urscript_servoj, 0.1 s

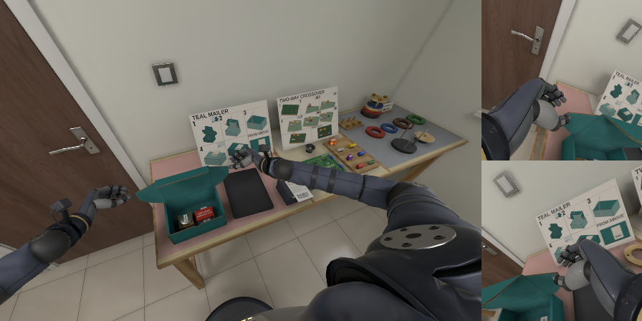R joints 27 57 -51 106 11 -21 121, 580 -196 215, 37 79 -49, 90 -43 0, 24, tips 15 27 125, 21 66 125, 4 66 125, -13 67 121, -27 69 109. L joints 45 61 -73 102 -1 -15 141, 590 197 216, 32 -80 -50, -93 -37 0, 24, tips 15 -28 124, 21 -67 125, 4 -66 125, -12 -67 122, -28 -69 109. Torso joints 824. Base. Camera 122 -31 736, 63 -27 -72, -40 -92 0
servoj([0.4683, 0.9986, -0.8946, 1.8454, 0.1914, -0.3675, 2.1181]) # right
rq_move(192) # right
set_thumb([0.015, 0.027, 0.125]) # right
set_index([0.021, 0.066, 0.125]) # right
set_middle([0.004, 0.066, 0.125]) # right
set_ring([-0.013, 0.067, 0.121]) # right
set_little([-0.027, 0.069, 0.109]) # right
servoj([0.7824, 1.0603, -1.2738, 1.7825, -0.0243, -0.2688, 2.4667]) # left
rq_move(192) # left
set_thumb([0.015, -0.028, 0.124]) # left
set_index([0.021, -0.067, 0.125]) # left
set_middle([0.004, -0.066, 0.125]) # left
set_ring([-0.012, -0.067, 0.122]) # left
set_little([-0.028, -0.069, 0.109]) # left
set_torso([0.824])
set_base([0.000, 0.000, 0.0000])

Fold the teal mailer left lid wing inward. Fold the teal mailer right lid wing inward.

servoj([0.4658, 0.9977, -0.8931, 1.8484, 0.1873, -0.3717, 2.1178]) # right
set_index([0.021, 0.067, 0.125]) # right
set_middle([0.004, 0.067, 0.125]) # right
set_ring([-0.012, 0.066, 0.122]) # right
set_little([-0.027, 0.068, 0.109]) # right
servoj([0.7798, 1.0612, -1.2712, 1.7847, -0.0264, -0.2695, 2.4675]) # left
set_index([0.021, -0.066, 0.125]) # left
set_middle([0.004, -0.065, 0.125]) # left
